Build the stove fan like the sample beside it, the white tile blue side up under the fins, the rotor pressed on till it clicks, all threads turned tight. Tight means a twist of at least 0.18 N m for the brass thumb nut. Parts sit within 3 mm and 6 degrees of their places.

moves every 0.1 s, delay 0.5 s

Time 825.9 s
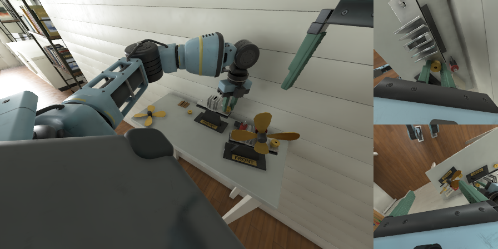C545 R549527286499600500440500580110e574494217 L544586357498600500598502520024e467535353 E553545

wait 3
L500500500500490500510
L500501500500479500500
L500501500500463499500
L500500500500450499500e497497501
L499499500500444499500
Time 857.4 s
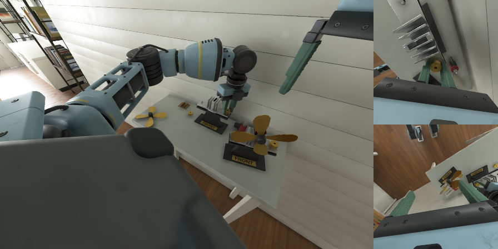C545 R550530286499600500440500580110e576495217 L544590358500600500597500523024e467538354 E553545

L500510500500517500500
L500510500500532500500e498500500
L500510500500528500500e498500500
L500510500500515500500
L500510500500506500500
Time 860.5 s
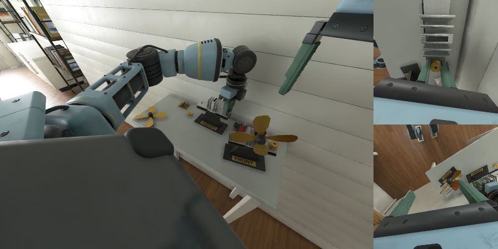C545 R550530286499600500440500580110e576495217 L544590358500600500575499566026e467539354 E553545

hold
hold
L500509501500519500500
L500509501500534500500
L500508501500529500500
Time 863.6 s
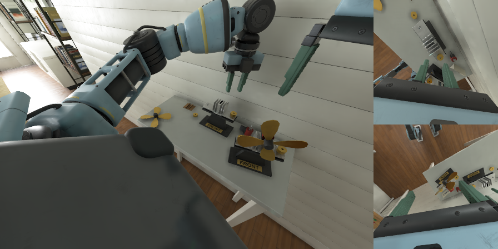C545 R550531286499600500440499580110e576496217 L544563358499600500600501506034e470528352 E553545

B503516567
B503515559
B503512549
B502509536
B501505522
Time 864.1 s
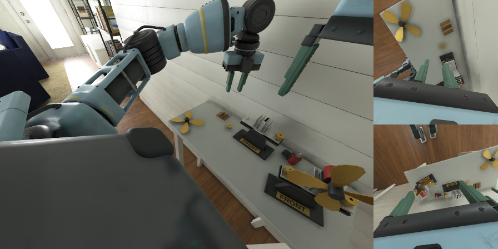C545 R550531286499600500440500580110e576496217 L544563358500600500600500506034e470528352 E553545

hold
hold
hold
hold
hold
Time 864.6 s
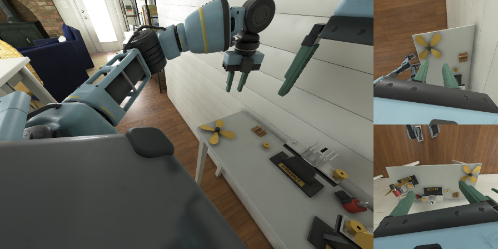C545 R550531286499600500440500580110e576496216 L545563358500600500600500506034e470528351 E553545

hold
hold
hold
E489497
E463491
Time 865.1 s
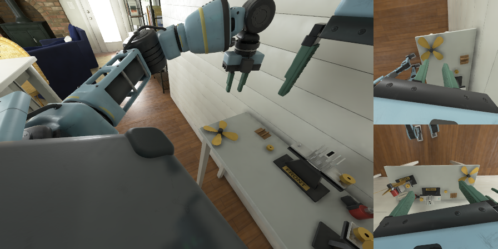C545 R550531286499600500440500580110e576496217 L545563358500600500600500506034e470528352 E553545

E429484
E397476
E376472
E370470
E382473
E409479
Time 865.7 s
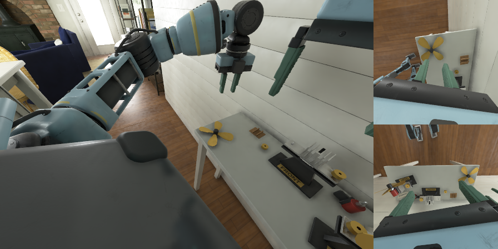C544 R547531288499600500437500578110e576496220 L539563360500600500599500511034e465528350 E550544

E445487
hold
hold
hold
hold
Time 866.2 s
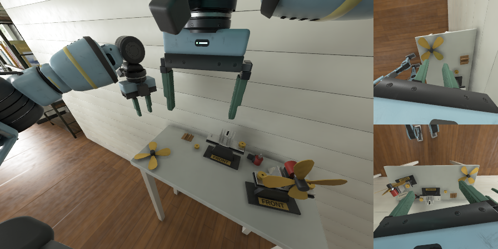C536 R502534305499600500403500522110e566499269 L451567356500600500572500569034e398531303 E512536

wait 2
L506505502500490500508
L512511503500479500500
L517516505500468500500
L519517506500460500500
L520518506499456500500e513504508
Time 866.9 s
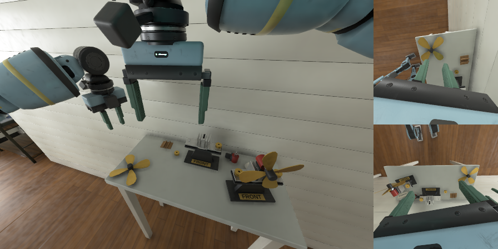C534 R491535304500600500400500509110e560500277 L434567348500600500562500579034e389532288 E504534

L520518505499455500500e513503508
L521518505500456500500e513504508
L521518506500456500500e514504508
L520518506500455500500
L520517506500455500500
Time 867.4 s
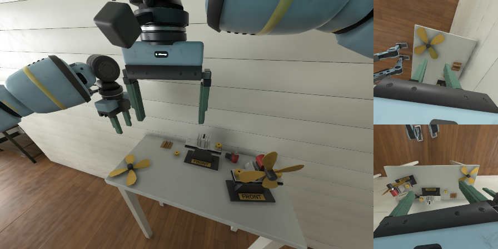C534 R491535304500600500400500509110e560500277 L441573350500600500522500597042e393535291 E504534

L520518505500456500500
L520518506500456499500
L520518506500456500500e516505506
L520518506500456500500e517504506
L520518506500455500500e519506507
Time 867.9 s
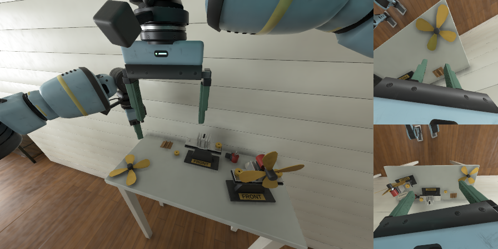C534 R491534304500600500400500509110e560500277 L452583352500600500444500583042e400536295 E504534

L520518506500455500500e519508506
L520518505500456500500e518509505
L520518505500456499500e518509505
L520518506500456499500e520508505
L520517506500456500500e522507504
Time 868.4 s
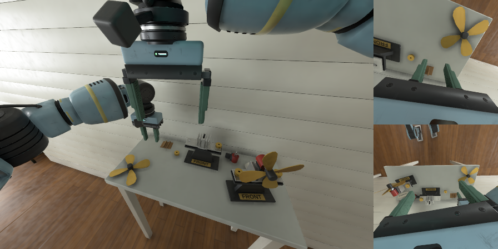C534 R491534304500600500400500509110e560500277 L461592355500600500403500523042e409540299 E504534

L520518505500455500500e522509504
L520517505500456500500e523509503
L519517505500459500500e523509502
L518515506500462500500
L515514504500469500500
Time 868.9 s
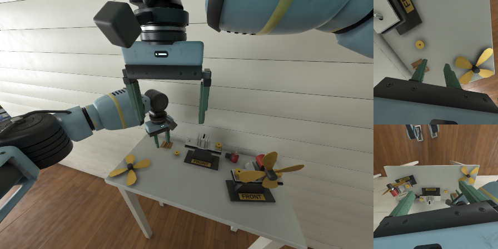C534 R491534304500600500400500509110e560500277 L473602358500600500422500438042e420545302 E504534

L512511503500478500500
L507506502501488500500
hold
hold
hold
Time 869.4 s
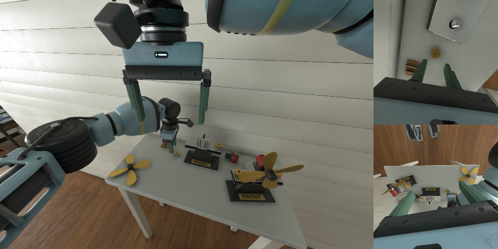C534 R491535304500600500400500509110e560500277 L484611361500600500488500401042e433550303 E504534

hold
hold
hold
Re499504499 L500508499
L501515498499499500500
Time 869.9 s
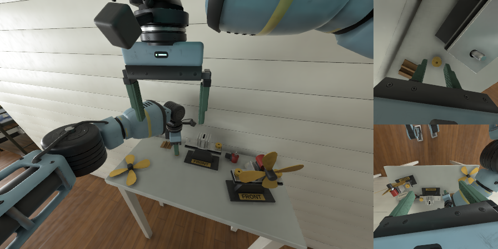C534 R491535304500600500400500509110e560500277 L487615362500600500509500400042e437552303 E504534

L501515498
L501507500
L500506500
hold
hold
hold
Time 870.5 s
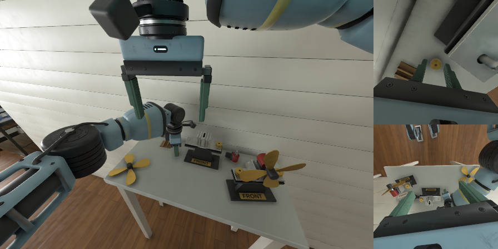C534 R491533304499600499400500509110e560499277 L487617361500600500510500400042e437553303 E504534

L500500500500500500472
hold
hold
hold
hold
hold
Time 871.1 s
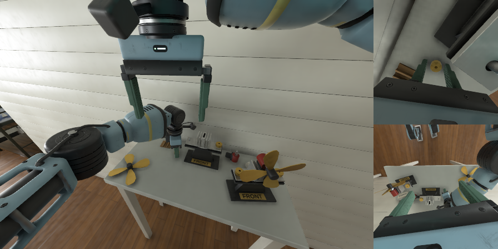C534 R491533304500600500400500509110e560499277 L487619361500600500510500400042e437554303 E504534

L500493500
L500481500
L502468499500504499500
L505459498500510500500
L505461498500520500500
L505472498500533500500e504483500
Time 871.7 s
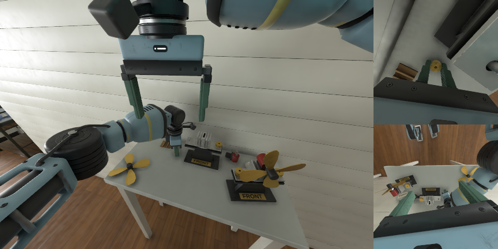C534 R491533304500600500400500509110e560499277 L487619361500600500510500400026e437554303 E504534

L503482499500541500500
L503484500500544500500
L503485499500544500500
L504484499501544500500
L506484499501545500500e507490500
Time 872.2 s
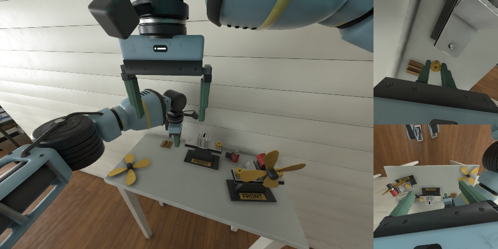C534 R491533304500600500400500509110e560499277 L489601360500600500488500401026e437546303 E504534

L507485498500545501500e510489499
L508486498500544501500
L509488498500544500500
L511489497500545500500
L513491496500545500500
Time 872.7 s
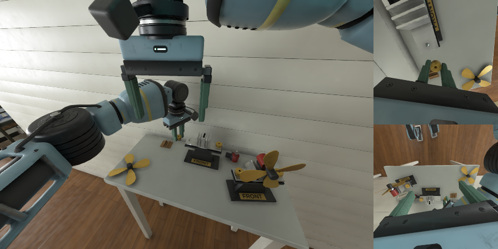C534 R491533304500600500400500509110e560499277 L491593360500600500420500441026e438542303 E504534

L514493497500543500500
L513495497500540500500e513495498
L512497497500534500500
L511498497500527500500
L508499498500518500500
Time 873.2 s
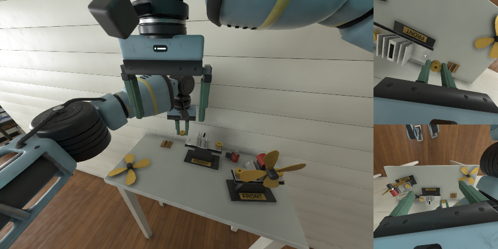C534 R491533304500600500400500509110e560499277 L495586359499600500401499511026e444538302 E504534

L503500499
hold
L500500500500500500500
hold
hold
